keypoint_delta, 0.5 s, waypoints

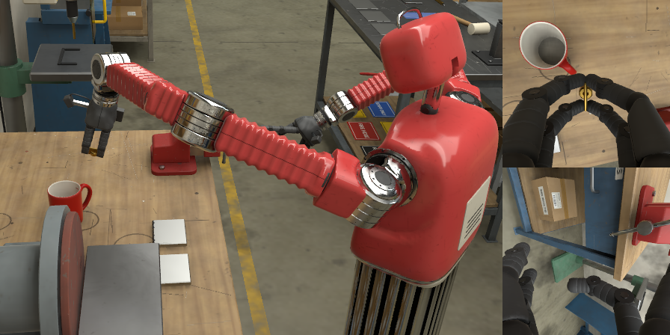R 137 945 1696, -78 62 -12, -61 -79 -9, 126, tips 18 -74 147, 18 103 129, -18 -14 125, -18 -74 147. L -339 787 1374, -25 96 12, -1 -13 99, 0, tips 18 5 145, 18 -8 146, -18 -7 146, -18 6 146. Camera 1862, 3 51 86, 100 -6 0

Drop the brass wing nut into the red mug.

R500500500t500500500i500502499m500500500r500500500 L448535439492499497490498497t500476485i500536475m500536474r500465476
